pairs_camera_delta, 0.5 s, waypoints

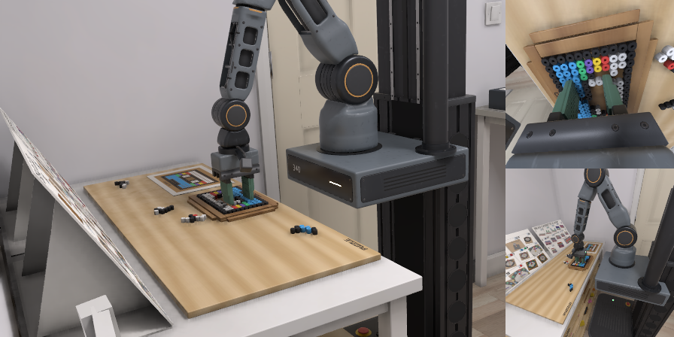R -33 61 1311, 8 96 25, -89 18 -41, 39. Base. Camera 1208, -8 -96 -25

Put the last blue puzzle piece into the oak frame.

position x=+0 y=+0 z=+0 grip=+15
